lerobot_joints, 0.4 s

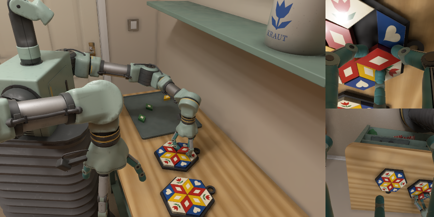R joints -16 119 27 121 -92 99 99, 355 -374 284, 0 0 -100, 0 100 0, 142, tips 0 -82 147, 71 41 147, -71 41 147. L joints 79 16 -87 71 -134 104 72, 580 78 38, 0 0 -100, 64 77 0, 42, tips 0 29 146, 25 -14 146, -26 -14 146. Torso joints 394. Base. Camera 468 -773 749, 0 86 -51, 100 2 4
{"right_j1.pos": -16.1, "right_j2.pos": 119.2, "right_j3.pos": 26.8, "right_j4.pos": 120.6, "right_j5.pos": -92.3, "right_j6.pos": 99.2, "right_j7.pos": 99.3, "right_grip.pos": 100, "right_thumb_x.pos": 0.0, "right_thumb_y.pos": -81.8, "right_thumb_z.pos": 146.7, "right_index_x.pos": 70.7, "right_index_y.pos": 40.8, "right_index_z.pos": 146.7, "right_middle_x.pos": -70.7, "right_middle_y.pos": 40.8, "right_middle_z.pos": 146.7, "left_j1.pos": 78.5, "left_j2.pos": 16.2, "left_j3.pos": -86.6, "left_j4.pos": 71.4, "left_j5.pos": -133.6, "left_j6.pos": 104.4, "left_j7.pos": 72.4, "left_grip.pos": 29, "left_thumb_x.pos": 0.0, "left_thumb_y.pos": 28.5, "left_thumb_z.pos": 146.3, "left_index_x.pos": 25.0, "left_index_y.pos": -13.9, "left_index_z.pos": 145.7, "left_middle_x.pos": -25.6, "left_middle_y.pos": -14.5, "left_middle_z.pos": 146.2, "t1.pos": 394.3, "forward.pos": 0.0, "left.pos": 0.0, "turn_left.pos": 0.0}

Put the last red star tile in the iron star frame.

{"right_j1.pos": -16.1, "right_j2.pos": 119.2, "right_j3.pos": 26.8, "right_j4.pos": 120.6, "right_j5.pos": -92.3, "right_j6.pos": 99.2, "right_j7.pos": 99.3, "right_grip.pos": 100, "right_thumb_x.pos": 0.0, "right_thumb_y.pos": -81.8, "right_thumb_z.pos": 146.7, "right_index_x.pos": 70.7, "right_index_y.pos": 40.8, "right_index_z.pos": 146.8, "right_middle_x.pos": -70.7, "right_middle_y.pos": 40.8, "right_middle_z.pos": 146.8, "left_j1.pos": 78.5, "left_j2.pos": 16.6, "left_j3.pos": -86.6, "left_j4.pos": 71.9, "left_j5.pos": -133.7, "left_j6.pos": 104.4, "left_j7.pos": 72.5, "left_grip.pos": 19, "left_thumb_x.pos": 0.0, "left_thumb_y.pos": 25.0, "left_thumb_z.pos": 145.2, "left_index_x.pos": 20.0, "left_index_y.pos": -12.5, "left_index_z.pos": 144.1, "left_middle_x.pos": -18.9, "left_middle_y.pos": -10.3, "left_middle_z.pos": 143.7, "t1.pos": 394.3, "forward.pos": 0.0, "left.pos": 0.1, "turn_left.pos": 0.0}
